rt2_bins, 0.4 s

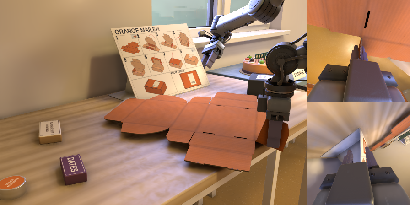R 441 -446 862, 28 70 -66, -69 62 37, 40. L 212 199 803, 0 -1 -100, -8 -100 1, 7. Base. Camera 326 965 1133, 23 -92 -30, -97 -24 0

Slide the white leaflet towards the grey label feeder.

0 135 145 112 128 128 128 146 128 128 128 128 128 128 255 128 128 128
